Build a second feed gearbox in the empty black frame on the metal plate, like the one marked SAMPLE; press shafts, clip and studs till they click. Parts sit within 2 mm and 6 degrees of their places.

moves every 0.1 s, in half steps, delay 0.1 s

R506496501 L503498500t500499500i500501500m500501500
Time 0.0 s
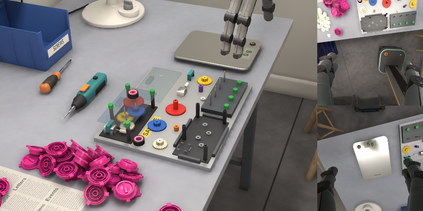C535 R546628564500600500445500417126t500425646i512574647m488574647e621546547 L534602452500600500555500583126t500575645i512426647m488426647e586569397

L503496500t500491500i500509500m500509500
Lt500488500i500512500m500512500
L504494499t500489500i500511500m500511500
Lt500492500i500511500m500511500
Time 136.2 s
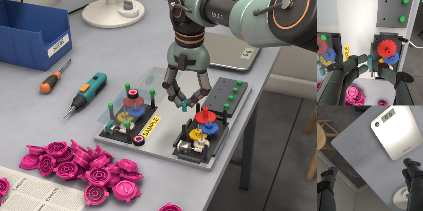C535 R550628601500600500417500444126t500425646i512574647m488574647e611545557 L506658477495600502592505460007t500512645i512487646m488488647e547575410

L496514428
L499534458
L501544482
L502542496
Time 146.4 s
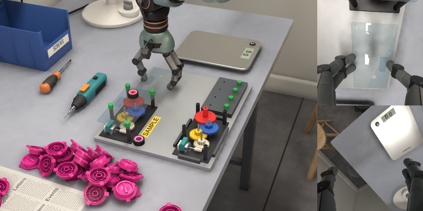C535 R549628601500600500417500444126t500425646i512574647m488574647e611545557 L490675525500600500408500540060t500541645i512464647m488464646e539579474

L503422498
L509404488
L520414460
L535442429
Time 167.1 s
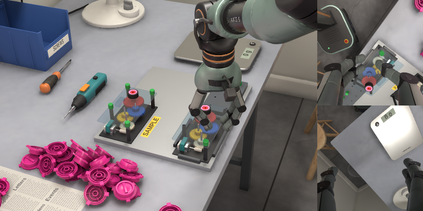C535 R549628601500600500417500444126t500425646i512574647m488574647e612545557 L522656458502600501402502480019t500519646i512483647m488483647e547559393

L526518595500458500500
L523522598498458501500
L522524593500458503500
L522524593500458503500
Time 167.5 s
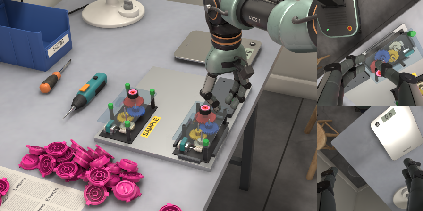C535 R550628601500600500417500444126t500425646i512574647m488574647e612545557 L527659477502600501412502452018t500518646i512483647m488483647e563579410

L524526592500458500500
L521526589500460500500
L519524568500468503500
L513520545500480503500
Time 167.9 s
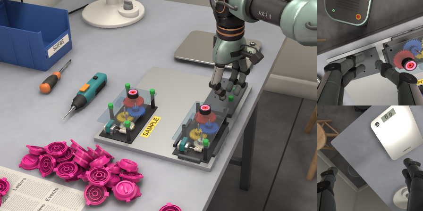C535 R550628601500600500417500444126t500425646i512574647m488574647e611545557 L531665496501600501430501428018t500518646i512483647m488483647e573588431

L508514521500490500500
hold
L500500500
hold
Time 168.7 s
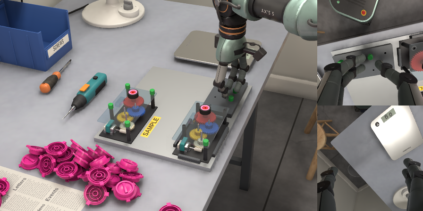C535 R550628601500600500417500444126t500425646i512574647m488574647e611545557 L533668503500600501438501422018t500518646i512483647m488483647e576590438

L502516499
L503518498500500500500
L502514499
hold
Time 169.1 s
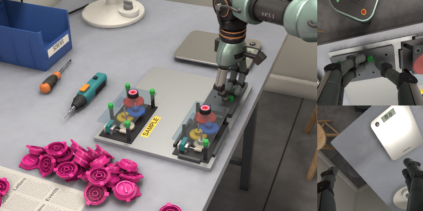C535 R550628601500600500417500444126t500425646i512574647m488574647e611545557 L533671503500600501438501422018t500518646i512483647m488483647e576590439

L500502500
hold
L502498499
Lt500495500i500504500m500505500
Lt500494500i500505500m500506500
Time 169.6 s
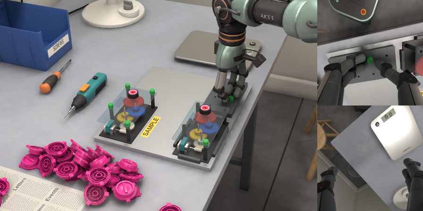C535 R550628601500600500417500444126t500425646i512574647m488574647e611545557 L533672503500600501438501422018t500518646i512483647m488483647e575590439

Lt500494500i500505500m500506500
Lt500494500i500505500m500506500
Lt500494500i500505500m500506500
Lt500499500i500501500m500506500
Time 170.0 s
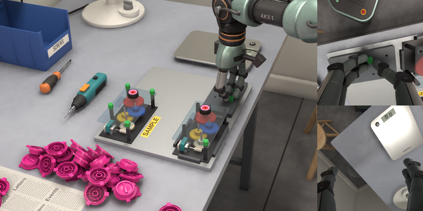C535 R550628601500600500417500444126t500425646i512574647m488574647e611545557 L533672503500600501438501422006t500512646i512488647m488489647e575590439

Lt500497498i500503498m500502498
Lt500496498i500504498
Lt500494498i500506498m500502499
hold
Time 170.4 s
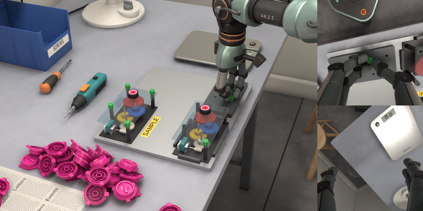C535 R550628601500600500417500444126t500425646i512574647m488574647e611545557 L533672503500600501438501422002t500510646i512488647m488494646e575590439

L502494499
L502480499
L501462494
L493448470
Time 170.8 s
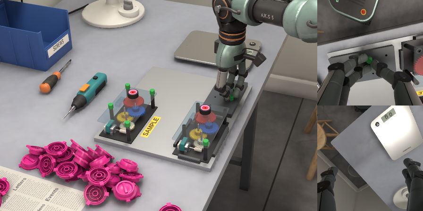C535 R550628601500600500417500444126t500425646i512574647m488574647e611545557 L533670503500600501438501422001t500509646i512487647m488496646e576590439

L487446442
L480454423501500502500
L478468417
L483490433
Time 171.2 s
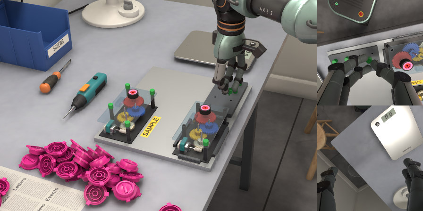C535 R550628601500600500417500444126t500425646i512574647m488574647e611545557 L530660493499600501438501422000t500509646i512487647m488496646e572587426

L490508460
L497512482
L501506494
hold
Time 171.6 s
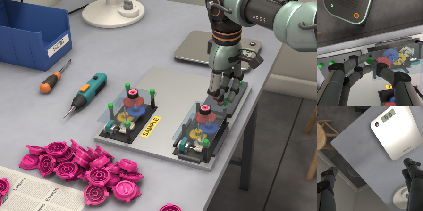C535 R550628601500600500417500444126t500425646i512574647m488574647e611545557 L527661483500600502438501422000t500509646i512487647m488496646e566582416

L503498498
hold
hold
L500498497502500496500
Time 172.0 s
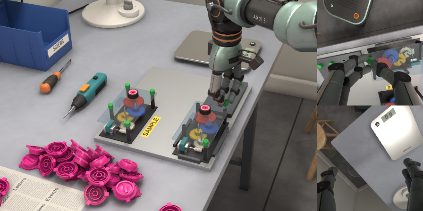C535 R550628601500600500417500444126t500425646i512574647m488574647e611545557 L527661483500600501438501422000t500509646i512487647m488496646e566582415

L499500496506500491500
hold
hold
L503502498
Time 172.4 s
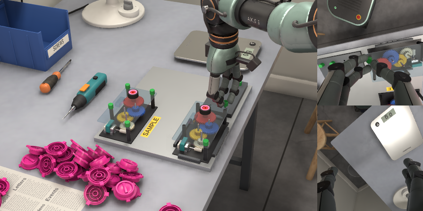C535 R550628601500600500417500444126t500425646i512574647m488574647e611545557 L527661482504600504438505422000t500509646i512487647m488496646e563581414

L504506499
L503508500
L501508502
hold
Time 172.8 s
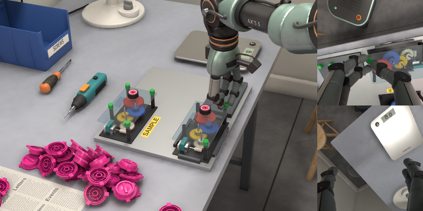C535 R550628601500600500417500444126t500425646i512574647m488574647e611545557 L527662482504600504438505422000t500509646i512487647m488496646e564581414

hold
Lt500497499
hold
Lt500498499i500505498
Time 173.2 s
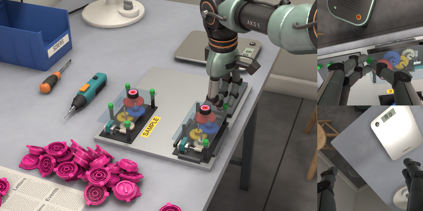C535 R550628601500600500417500444126t500425646i512574647m488574647e611545557 L527663482504600504438505422001t500509646i512487647m488496646e564581415

Lt500499500i500502500
Lt500501500i500499500m500499500
Lt500502500i500498500m500497500
Lt500503499i500497499m500496500
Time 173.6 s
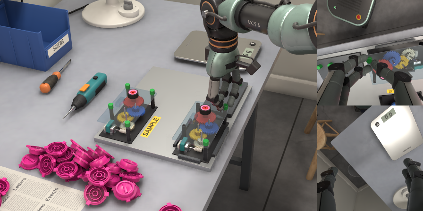C535 R550628601500600500417500444126t500425646i512574647m488574647e611545557 L527663482504600504438505422002t500510646i512487648m488496646e564581415

Lt500504499i500496499m500495500
Lt500504500m500492501
Lt500503500i500501500
L503496500
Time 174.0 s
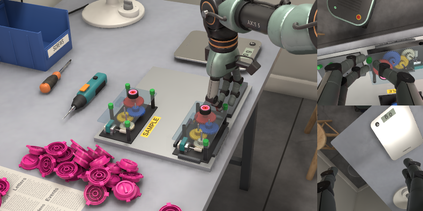C535 R550628601500600500417500444126t500425646i512574647m488574647e611545557 L527663482504600504438505422010t500514646i512483647m488491646e564581415

L507482502
L512472506500500503500m500499500
L520478513498500504500
L525494517
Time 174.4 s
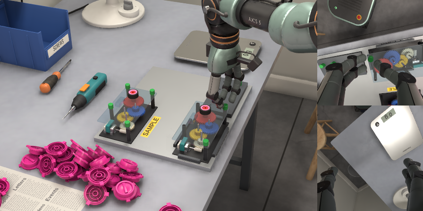C535 R549628601500600500417500444126t500425646i512574647m488574647e611545557 L528660483503600504438505422013t500516646i512485647m488486647e565581414

L520504513497500502500
L508510504
L500514497
L498514494
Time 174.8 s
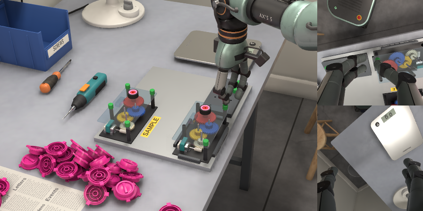C535 R550628601500600500417500444126t500425646i512574647m488574647e611545557 L531661485501600502438502422013t500516646i512485647m488486647e570583418

L499514496
hold
L502510499502500499500
Lt500505503
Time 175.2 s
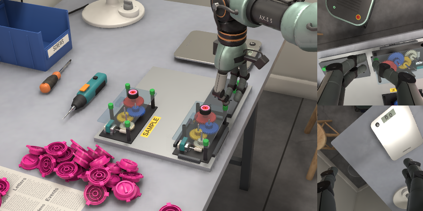C535 R550628601500600500417500444126t500425646i512574647m488574647e611545557 L530662485501600502438502422010t500513644i512485647m488486647e570583418

hold
L503506500t500509504i500498500m500497500
L505488504t500510504
L509472516t500510503
L515476546500498500500t500505501
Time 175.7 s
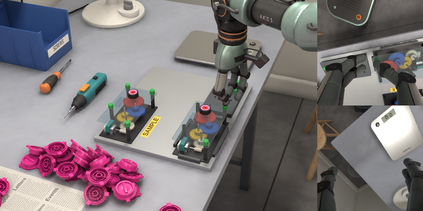C535 R550628601500600500417500444126t500425646i512574647m488574647e611545557 L531661485501600502438502422016t500517646i512484647m488484647e570583418

L522496576498496501500t500498499
L524524592498494501500t500496498
L522542593498494501500
L516544575498496501500
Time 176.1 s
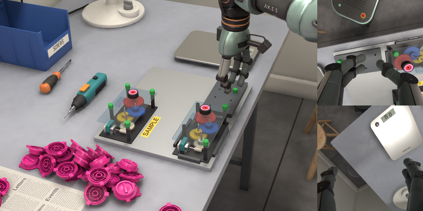C535 R550628601500600500417500444126t500425646i512574647m488574647e611545557 L534660498501600501440502420020t500520646i512483647m488483647e576588432

L511534554500496503500
L505518526501498502500
hold
L502498499
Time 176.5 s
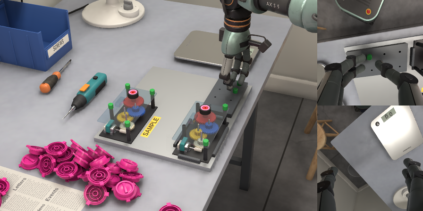C535 R549628601500600500417500444126t500425646i512574647m488574647e611545557 L536668511500600500442500418018t500518645i512483647m488483647e579590446

hold
hold
hold
L500508500
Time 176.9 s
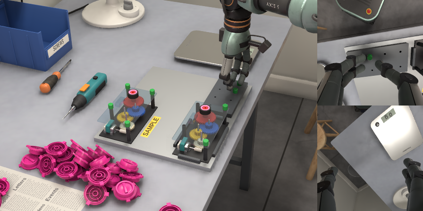C535 R550628601500600500417500444126t500425646i512574647m488574647e611545557 L536668511500600501442501419018t500518645i512483647m488483647e579590446

L502518499
L502520499
L502514499
L502508499
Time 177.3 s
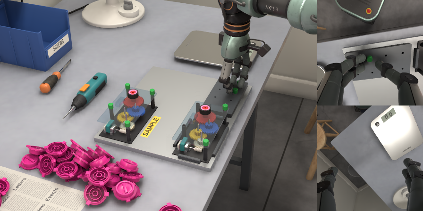C535 R550628601500600500417500444126t500425646i512574647m488574647e611545557 L536671511500600501442501419018t500518645i512483647m488483647e579590446

hold
hold
hold
Lt500495500i500506500m500505500
hold
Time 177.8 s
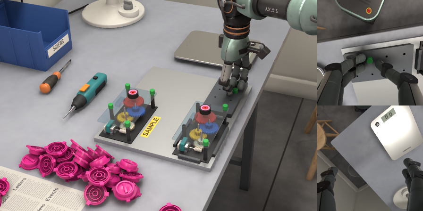C535 R550628601500600500417500444126t500425646i512574647m488574647e611545557 L536672511500600501442501418018t500518645i512483647m488483647e578590447

Lm500505500
Lt500495500i500506500m500506500
Li500506500m500505500
Lt500501500i500501500m500506500
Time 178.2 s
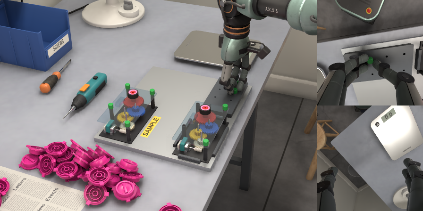C535 R550628601500600500417500444126t500425646i512574647m488574647e611545557 L536672511500600501442501418006t500513646i512489647m488490647e578590447

Lt500499500i500503499m500503500
L502500499t500495498i500505498m500502499
Li500504498
Li500505498m500501499
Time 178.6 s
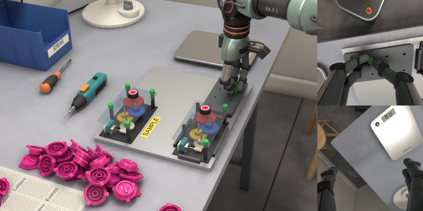C535 R550628601500600500417500444126t500425646i512574647m488574647e611545557 L536672511500600501442501418003t500512646i512489647m488494646e578590447

L502488499
L502468499
L490450490500498500500
L469440471
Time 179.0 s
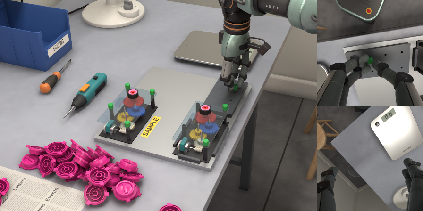C535 R550628601500600500417500444126t500425646i512574647m488574647e611545557 L536668511500600501442501418003t500512645i512489647m488494646e579590446

L446446451500496500500
L431462437500496500500
L425478429500496500500
L424488432501496502500
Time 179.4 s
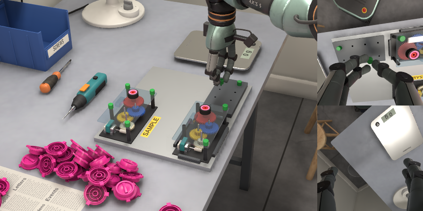C535 R550628601500600500417500444126t500425646i512574647m488574647e611545557 L524659501500600501444501417003t500512645i512489647m488494646e570589435

L436500441501496502500
L456512458500496500500
L479516478
L491508492
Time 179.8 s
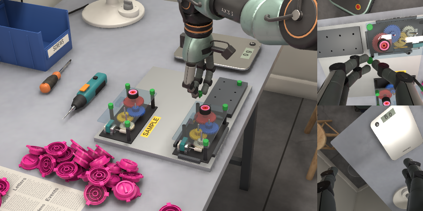C535 R549628601500600500417500444126t500425646i512574647m488574647e611545557 L512660490500600501447501415003t500512645i512489647m488494646e556584424

hold
L502498499
hold
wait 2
L504500499498500507500
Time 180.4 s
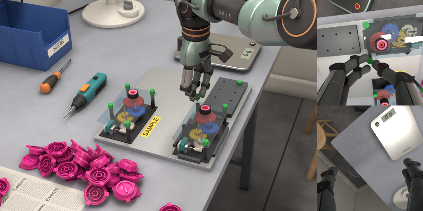C535 R550628601500600500417500444126t500425646i512574647m488574647e612545557 L512661489500600501447501415003t500512645i512489647m488494646e555584424

L507502500497500512500
L508504501496500511500
L504506499
L503508500
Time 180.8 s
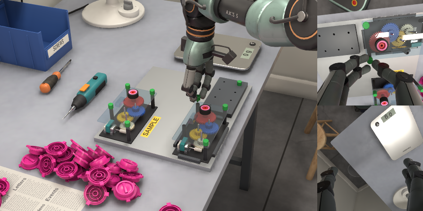C535 R550628601500600500417500444126t500425646i512574647m488574647e611545557 L512662489494600499447496415003t500512645i512489647m488494646e558585425

L500508500
L502504499
L502500499
hold
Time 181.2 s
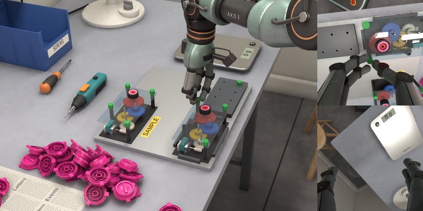C535 R549628601500600500417500444126t500425646i512574647m488574647e611545557 L512663489494600499447496415003t500512645i512489647m488494646e559585426

hold
Lt500498499i500503499
Lt500499500i500501500
Lt500502500i500498500m500498500
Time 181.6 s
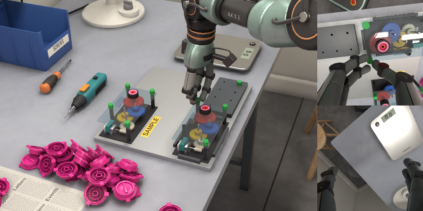C535 R550628601500600500417500444126t500425646i512574647m488574647e611545557 L512663489494600499447496415003t500512645i512489647m488494646e559585426

Lt500503500i500497500m500497500
Lt500504500i500496500m500495500
Li500497500
Lt500501500m500495501
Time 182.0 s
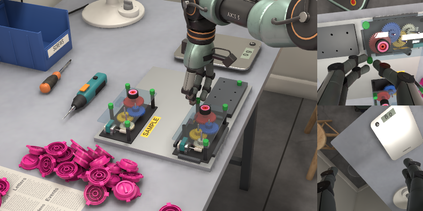C535 R550628601500600500417500444126t500425646i512574647m488574647e611545557 L512663489494600499447496415008t500515646i512486647m488492646e559585426

Li500500499m500496501
L504488502502494499500
L508472507504486495500m500498500
L511470512504478492500
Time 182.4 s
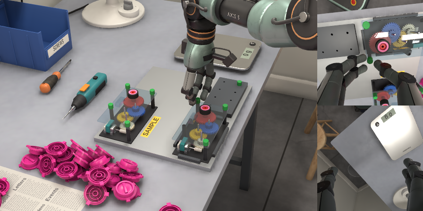C535 R550628601500600500417500444126t500425646i512574647m488574647e611545557 L512663490494600499448496415013t500516646i512485647m488487647e558585425

L515484516506470491500
L512502513506474491500
L508508507504486495500
L503512500
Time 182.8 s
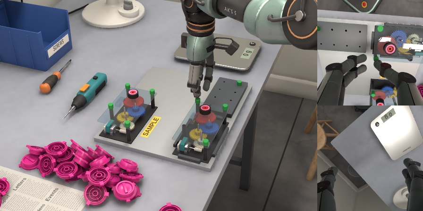C535 R550628601500600500417500444126t500425646i512574647m488574647e611545557 L514660492500600502464502407013t500516646i512485647m488486646e557585426

L502514496
L502514496
hold
hold
